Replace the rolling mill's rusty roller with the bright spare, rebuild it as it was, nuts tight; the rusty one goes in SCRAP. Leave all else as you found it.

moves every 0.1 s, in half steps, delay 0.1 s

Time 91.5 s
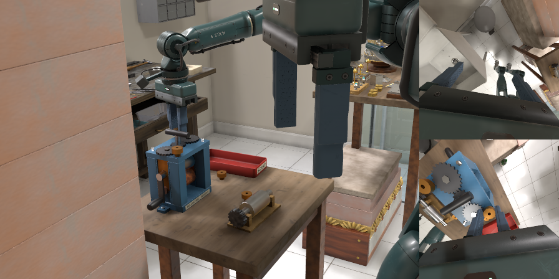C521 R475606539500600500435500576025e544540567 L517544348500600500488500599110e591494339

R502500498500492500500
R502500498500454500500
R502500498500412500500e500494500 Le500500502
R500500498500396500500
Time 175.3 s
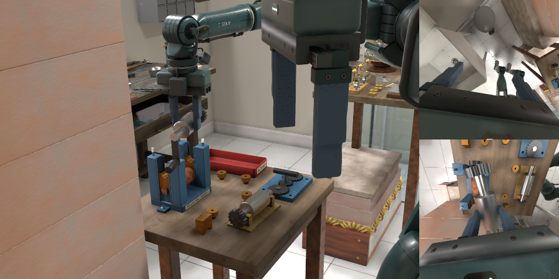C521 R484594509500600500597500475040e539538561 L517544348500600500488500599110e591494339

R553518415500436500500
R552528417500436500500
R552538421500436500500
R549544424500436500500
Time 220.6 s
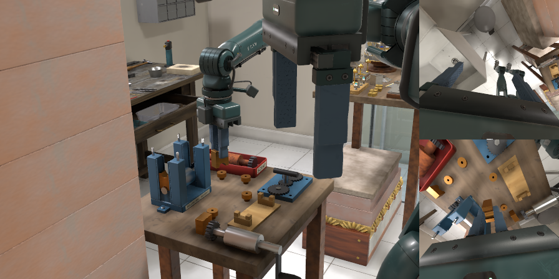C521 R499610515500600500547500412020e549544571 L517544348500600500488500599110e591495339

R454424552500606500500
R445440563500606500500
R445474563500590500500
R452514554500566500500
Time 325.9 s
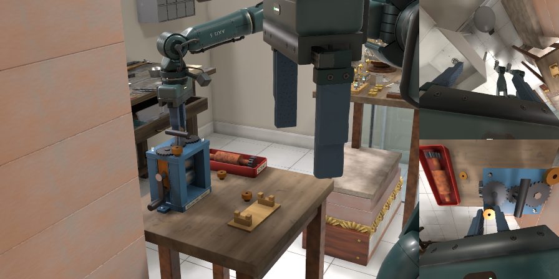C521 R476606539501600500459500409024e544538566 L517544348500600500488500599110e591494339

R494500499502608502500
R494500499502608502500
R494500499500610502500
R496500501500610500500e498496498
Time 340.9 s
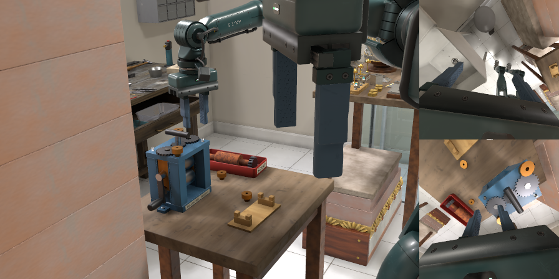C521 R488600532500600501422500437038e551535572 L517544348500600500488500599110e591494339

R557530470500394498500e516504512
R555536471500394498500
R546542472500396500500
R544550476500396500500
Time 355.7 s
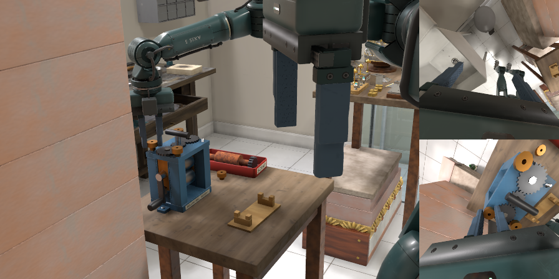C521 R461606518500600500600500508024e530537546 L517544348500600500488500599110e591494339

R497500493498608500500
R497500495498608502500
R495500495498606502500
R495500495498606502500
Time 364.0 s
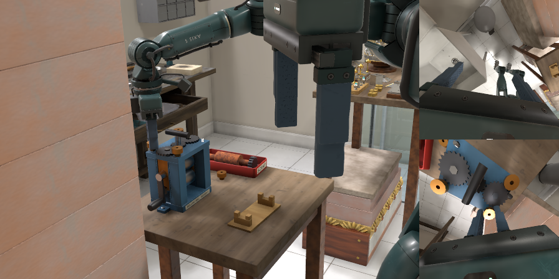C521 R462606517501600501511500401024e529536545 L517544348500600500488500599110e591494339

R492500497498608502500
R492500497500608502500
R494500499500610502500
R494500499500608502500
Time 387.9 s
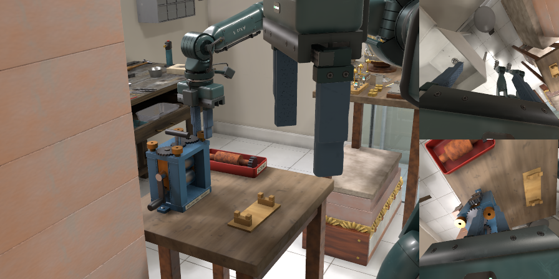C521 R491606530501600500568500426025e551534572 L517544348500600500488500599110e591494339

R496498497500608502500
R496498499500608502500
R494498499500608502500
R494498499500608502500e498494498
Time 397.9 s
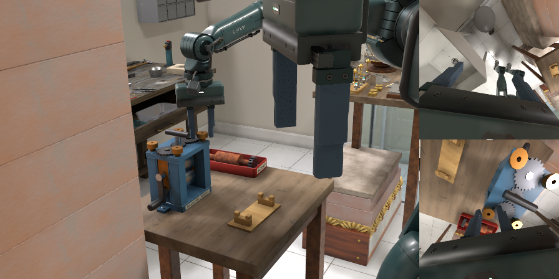C521 R490606529500600500402500479033e550533571 L517544348500600500488500599110e591494339

R500500500500394500500
R498500500500392500500
R500502500502392500500
R500500500500394500500
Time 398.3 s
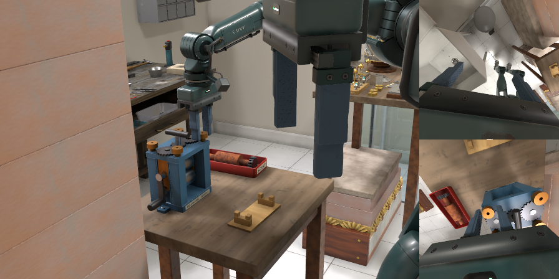C521 R490606529500600500440500420033e550533571 L517544348500600500488500599110e591494339

R500500500500394500500e500500500
R500500500500392500500
R500498500500392500500
R500500500500392500500e500500500
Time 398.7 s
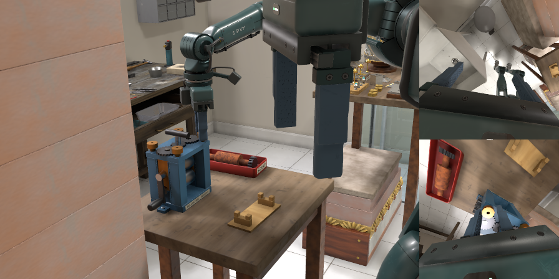C521 R490606529500600500518500402033e550534571 L517544348500600500488500599110e591494339

R500500500500392500500
R500500500500392500500
R500500500500394500500
R500500500500394500500e500498500
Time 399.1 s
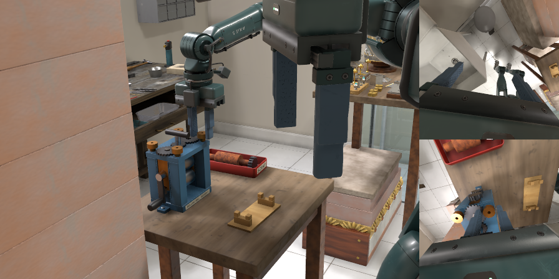C521 R490606529500600500590500456033e550534571 L517544347500600500488500599110e591494339

R500500500500394500500
R500500500500394500500
R500500502500392500500
R500500500500392500500e502496500
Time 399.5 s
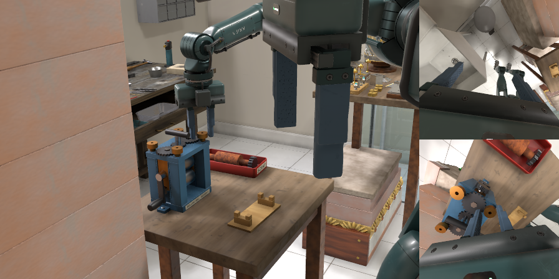C521 R490606529500600500594500535033e550534572 L517544348500600500488500599110e591494339

R500500500500394500500
R500498500502392500500
R500500500502392500500
R500502500500392500500
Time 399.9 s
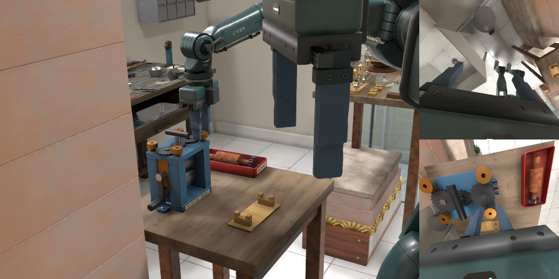C521 R490606529500600500548500588033e550535572 L517544347500600500488500599110e591495339

R500500500500392500500e500498500
R500500500500402500500
R500500498500438500500
R500500500500478500500
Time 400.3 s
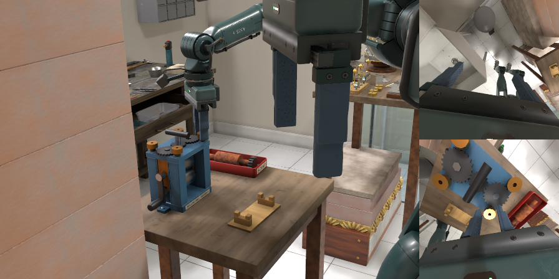C521 R490606529500600500470500595033e550535572 L517544348500600500488500599110e591494339

hold
hold
R500500500500500500467
hold
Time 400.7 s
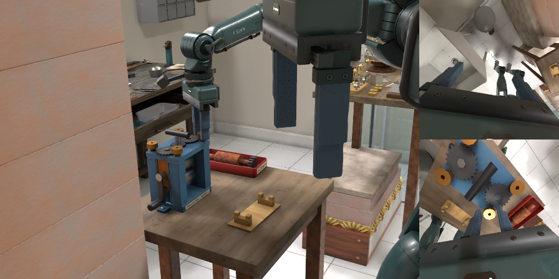C521 R490606529500600500461500592033e551535572 L517544348500600500488500599110e591494339

hold
hold
R500500500500508500500
R500500500500546500500
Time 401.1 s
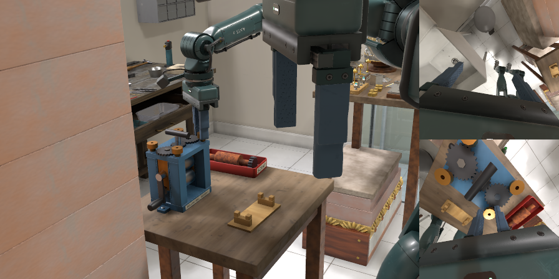C521 R490606529500600500461500592024e551535572 L517544348500600500488500599110e591494339

R500502498500586500500
R500502498500604500500e498492498
R502500498500606500500
R501500496498606500500
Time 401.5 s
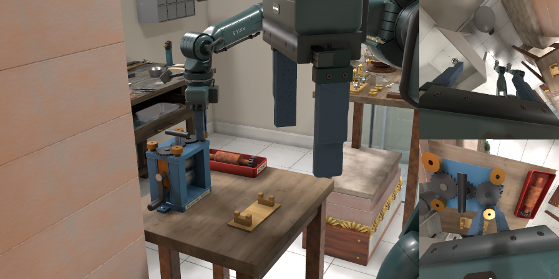C521 R490606530500600500525500597024e550534572 L517544348500600500488500599110e591494339

R501500496498608500500
R501502496498606500500
R501502494498608500500
R499500494498606500500e498492498
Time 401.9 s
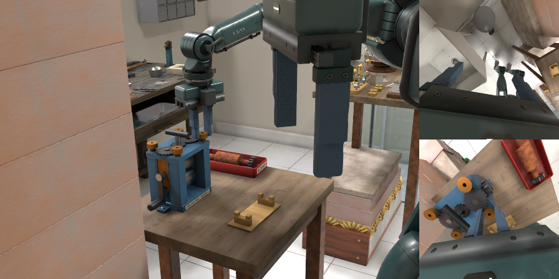C521 R490606530500600501588499548024e551535572 L517544348500600500488500599110e591494339

R499500494498608502500
R497500493498608502500
R497500493498606502500
R495500493498606502500
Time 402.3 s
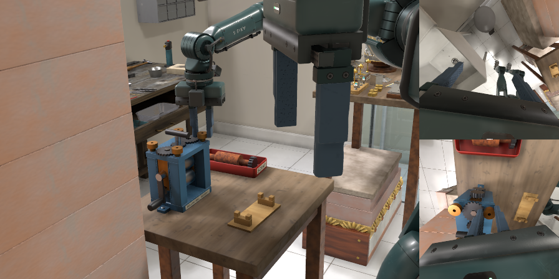C521 R491606530501600501595500468024e551534572 L517544348500600500488500599110e591494339

R495502493498608502500e498492498
R495500493500606502500
R493500495500608502500
R493500495500606502500
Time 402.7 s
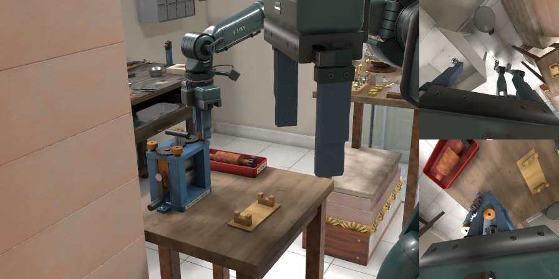C521 R491606530501600501541500409024e550533571 L517544348500600500488500599110e591494339

R493500495499608504500
R492500497499608504500
R492500497500606502500e498494498
R492500499500606502500e498492498
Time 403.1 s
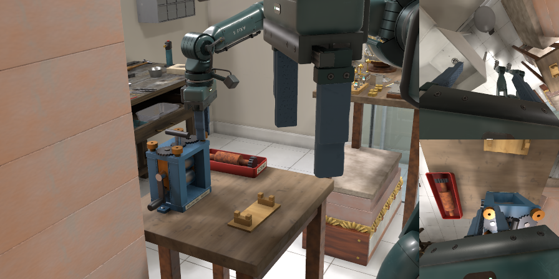C521 R491606530501600500461501408024e550534572 L517544348500600500488500599110e591494339

R492500499500606502500e498494498
R494500499500608502500
R494500501502608502500
R494500501502608502500
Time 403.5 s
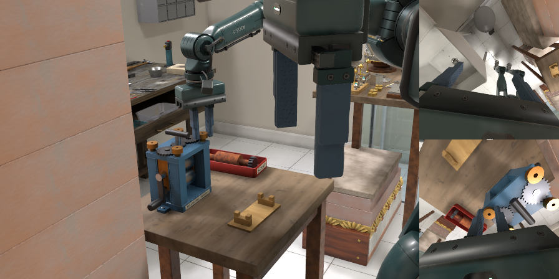C521 R491606529501600500406501465024e550532571 L517544347500600500488500599110e591494339

R496500501500608502500
R496500501500608502500e498494498
R498500502500602500500
R498500502500562500500
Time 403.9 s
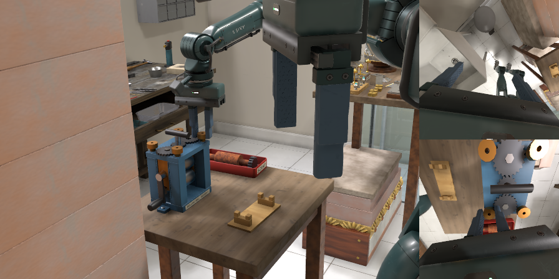C521 R490606529501600500407501536024e550532571 L517544347500600500488500599110e591494339

R498500500500520500500
hold
hold
R500500500500500500510
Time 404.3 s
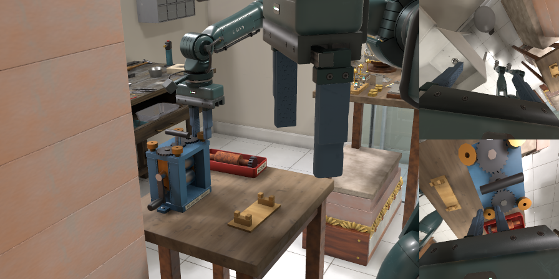C521 R490606529500600500420500560024e550532571 L517544348500600500488500599110e591494339

R500500500500500500509
hold
hold
R500500500500492500500
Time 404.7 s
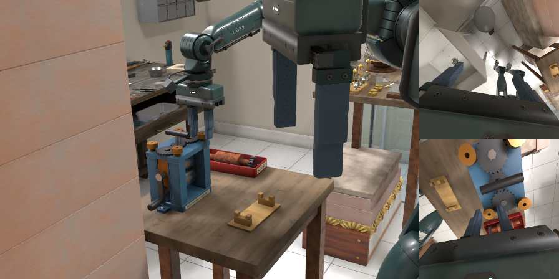C521 R490606529500600500420500560033e550532571 L517544348500600500488500599110e591494339

R500500500500454500500
R500502500500414500500
R500500502500396500500e500498500
R500500502502392500500
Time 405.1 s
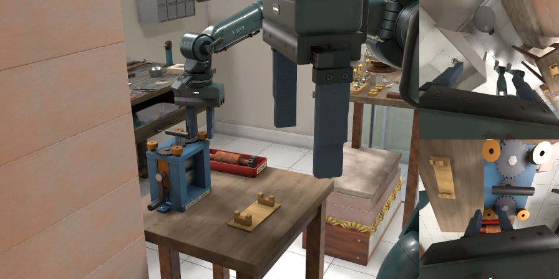C521 R490606529501600500402501520033e550533571 L517544348500600500488500599110e591494339

R500500500500394502500
R500500498500394500500
R500500500500392500500
R500500500500394500500e500500500
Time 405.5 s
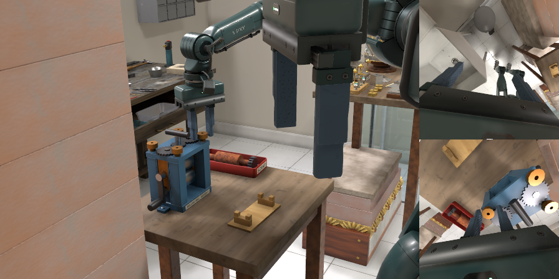C521 R490606529500600500419500442033e550533571 L517544348500600500488500599110e591494339

R500500500500392500500
R500500500500392500500
R500500500500392500500
R500500500500392500500e500498500
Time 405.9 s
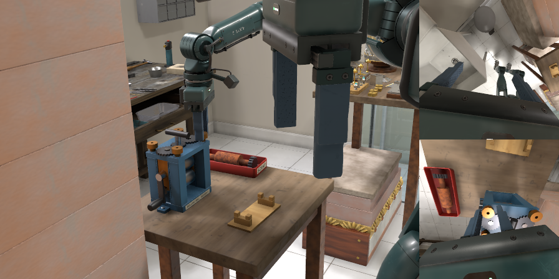C521 R490606529500600500487500401033e550534571 L517544348500600500488500599110e591494339

R500500500500392500500
R500500500500392500500
R500502500500394500500
R500500500500392500500e502496500
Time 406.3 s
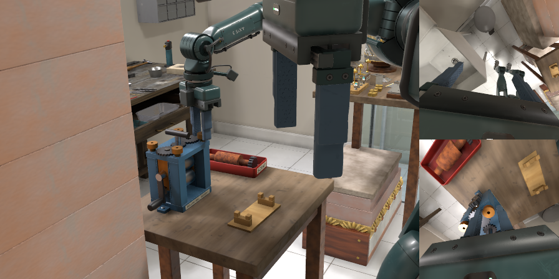C521 R490606529500600500564500423033e550534571 L517544348500600500488500599110e591494339

R500500500500392500500
R500498500500392500500
R500500500500392500500
R500500500500394500500
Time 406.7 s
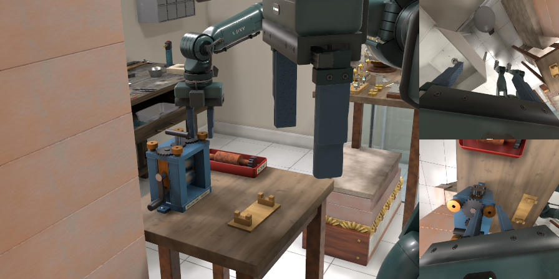C521 R490606529500600500599500485033e550534571 L517544347500600500488500599110e591495339

R500500500500394500500e500496500
R500500500500392500500
R500500500500392500500
R500502502500392500500
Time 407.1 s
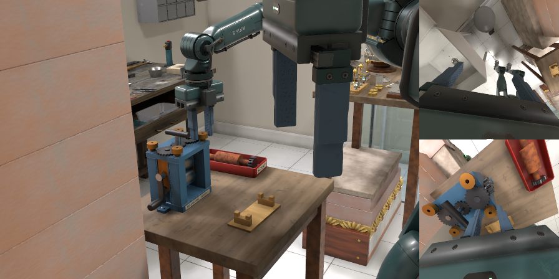C521 R490606529500600500579500561033e550534572 L517544348500600500488500599110e591494339

R500500500500394500500
R500500500500392500500e498496498
R500500500500392500500
R500500500502400500500
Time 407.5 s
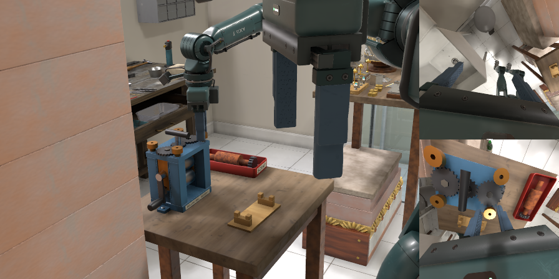C521 R490606529500600500498500600033e550535572 L517544348500600500488500599110e591494339

R500500500502438500500
R500500500500480500500
hold
hold
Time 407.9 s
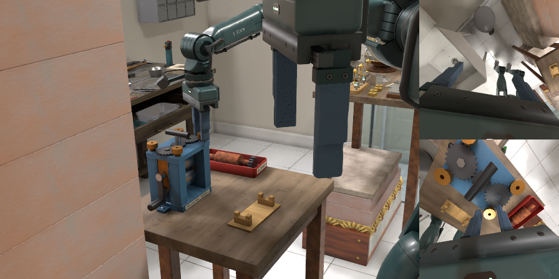C521 R490606529500600500461500592033e550535572 L517544348500600500488500599110e591495339

R500500500500500500467
hold
hold
hold
R500500498500508500500
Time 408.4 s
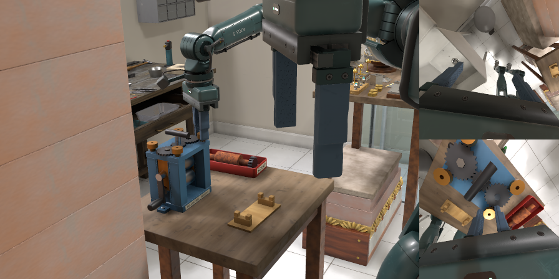C521 R490606530500600500461500592025e550535572 L517544348500600500488500599110e591495339

R500500498500546500500
R500500498500586500500
R500500498500604500500e500496500
R500500498498608500500
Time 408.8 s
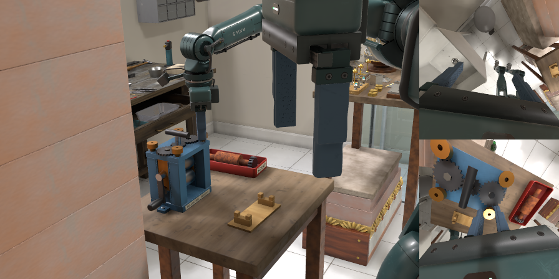C521 R490606530500600501504499600024e550535572 L517544348500600500488500599110e591495339

R500500498498608500500
R501500496500608500500e502494500
R501500496498608500500
R499500496498608500500
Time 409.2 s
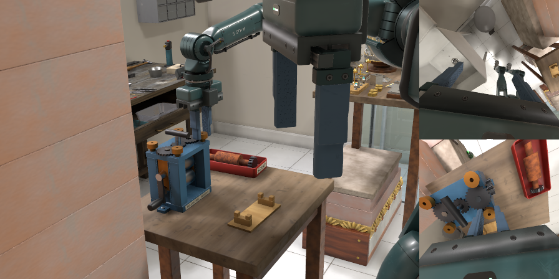C521 R490606530500600501576499565024e550534572 L517544348500600500488500599110e591494339

R499500494500608502500
R499500494500610502500
R497500493498610502500e498492498
R497500493498606502500
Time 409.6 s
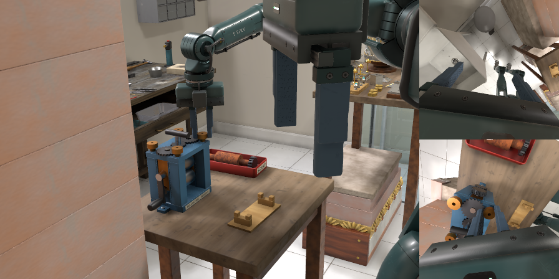C521 R491606530501600501599500488024e550535572 L517544348500600500488500599110e591494339

R497500493498608502500
R495500493498610502500
R495500495498608502500
R495500495500608502500e498492498
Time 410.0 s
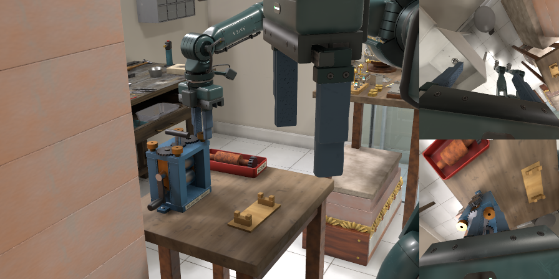C521 R491606530501600501560500420024e550534571 L517544348500600500488500599110e591494339

R495500495500610502500
R493500495500610502500
R492500497500608502500
R492500497500608502500
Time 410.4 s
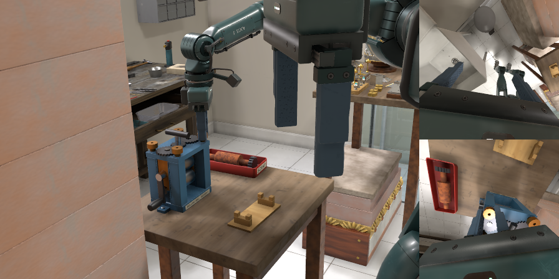C521 R491606530501600500481500402024e550533571 L517544348500600500488500599110e591494339

R494500499502610502500
R494500499502608502500e498492498
R494500499502608502500
R494500499502608502500
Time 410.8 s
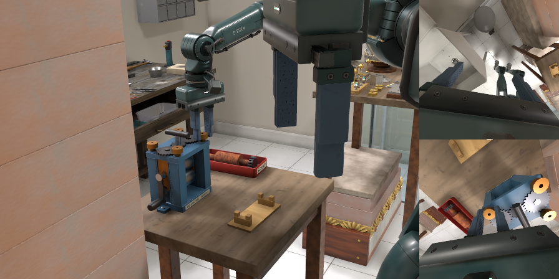C521 R491606529501600500415501447024e550533571 L517544348500600500488500599110e591494339

R494500499500608502500
R496500501500608500500e498494498
R496500501500608500500
R498500500500602500500
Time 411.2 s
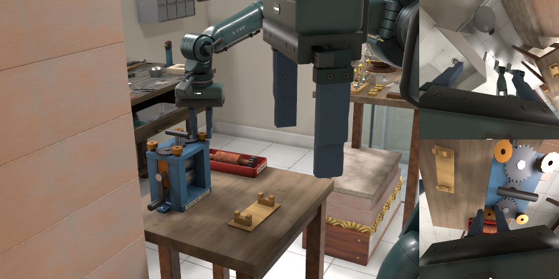C521 R490606529501600500401501515024e550532571 L517544348500600500488500599110e591494339

R498500500500564500500
R498500500500522500500
hold
hold
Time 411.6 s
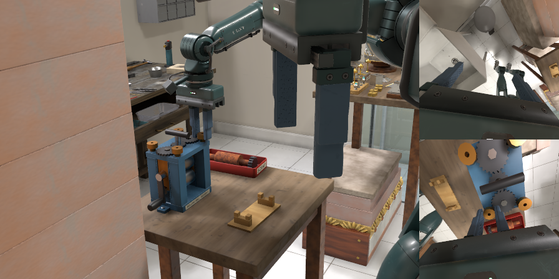C521 R490606529500600500420500560024e550532571 L517544348500600500488500599110e591494339

R498500500500500500510
R498500500500500500509
R500500500
hold
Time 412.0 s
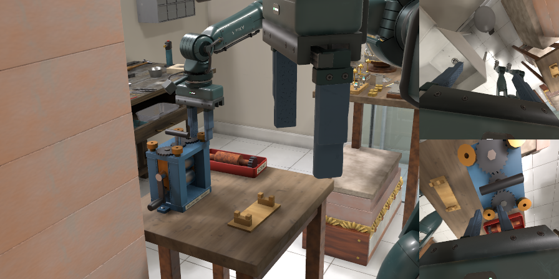C521 R490606529500600500420500560033e550532571 L517544347500600500488500599110e591494339

R500500500500492500500
R500500500500456500500
R500500500500418500500
R502500502500402500500e500500500
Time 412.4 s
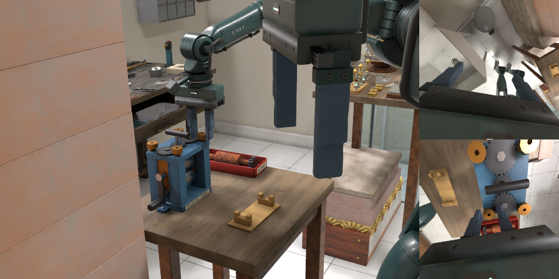C521 R490606529500600500412500548033e550532571 L517544348500600500488500599110e591494339

R500500502500398500500
R500500500500396502500
R500500500500398500500
R500500500500398500500e498494498
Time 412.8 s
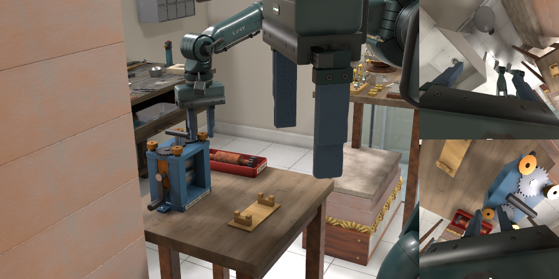C521 R490606529500600500407500464033e550533571 L517544348500600500488500599110e591494339

R500500498500398500500
R500498498500398502500
R500500500500396500500
R500502502502398500500
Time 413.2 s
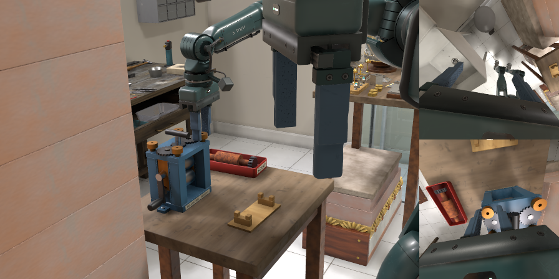C521 R490606529500600500459500409033e550533571 L517544347500600500488500599110e591494339

R500500500500398500500
R500500500500398500500e500500500
R500500500500398500500
R500500500500398500500
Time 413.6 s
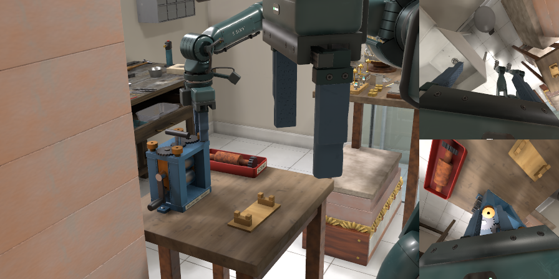C521 R490606529500600500536500407033e550534571 L517544348500600500488500599110e591494339

R500500500500404500500
R500500500500440500500
hold
hold
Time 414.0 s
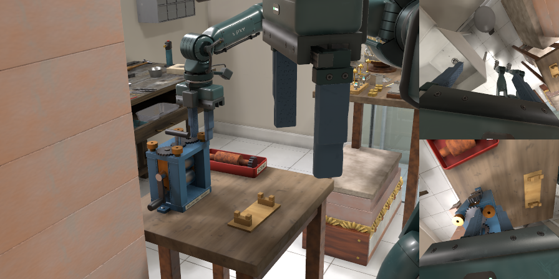C521 R490606529500600500580500440033e550535571 L517544348500600500488500599110e591494339

hold
R500500500500500500467
hold
hold
hold
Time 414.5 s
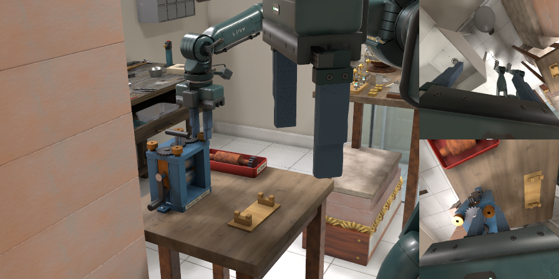C521 R490606529500600500580500440025e550535571 L517544348500600500488500599110e591494339

hold
hold
R500500500500524500500e502490500
R500500500500564500500
R500500500500592500500
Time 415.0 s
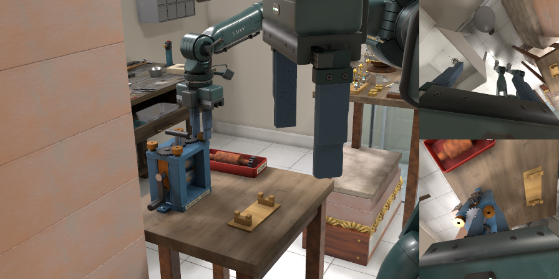C521 R490606529500600500576500434024e550534571 L517544348500600500488500599110e591494339

R500500500500598500500
R500500500500598500500
R500500498500600500500
R500500498500600500500e498494498
